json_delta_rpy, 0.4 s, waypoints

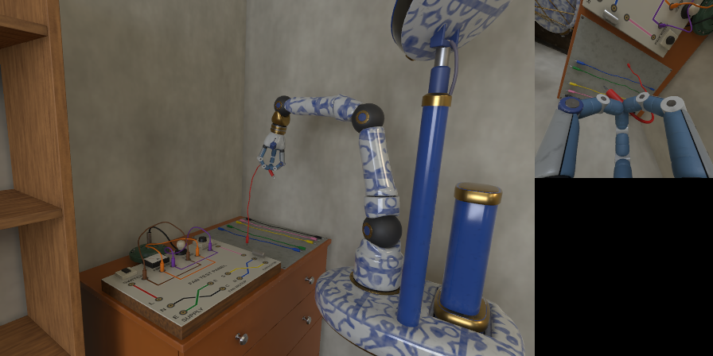R 524 -69 1252, 22 -1 -97, 97 -3 22, 2, tips 0 -9 130, 9 2 133, -8 2 133. Base. Camera -158 940 1439, 55 -81 -18, -82 -57 4

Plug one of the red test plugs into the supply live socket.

{"arm": {"position": {"x": 66.7, "y": 3.9, "z": 24.0}, "rotation": {"roll": -0.3, "pitch": -11.5, "yaw": -0.2}, "grip": 0.00, "thumb": {"thumb_x": 0.0, "thumb_y": 1.6, "thumb_z": -0.5}, "index": {"index_x": -9.3, "index_y": -2.7, "index_z": -6.6}, "middle": {"middle_x": 9.9, "middle_y": -2.8, "middle_z": -6.6}}, "base": {"forward": 0.1, "left": -0.1, "turn_left": 0.0}}
